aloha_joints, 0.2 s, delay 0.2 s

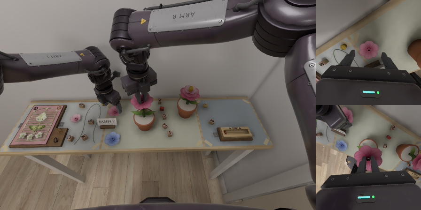R joints 116 -3 -116 78 -69 31 140, 499 52 197, 0 0 -100, 51 -86 0, 14. L joints 98 26 -125 72 -61 16 104, 579 212 48, 0 -1 -100, -56 -83 0, 81. Torso joints 727. Base. Camera 133 0 631, 61 -1 -79, -2 -100 0
[1.715, 0.462, -2.188, 1.259, -1.065, 0.284, 1.813, 0.73, 2.028, -0.047, -2.025, 1.365, -1.196, 0.537, 2.441, 0.12, 0.727, 0.000, 0.000, 0.000]

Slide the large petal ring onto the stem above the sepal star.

[1.715, 0.461, -2.188, 1.256, -1.065, 0.285, 1.813, 0.73, 2.019, -0.049, -2.029, 1.360, -1.191, 0.530, 2.441, 0.11, 0.727, 0.000, 0.000, 0.000]
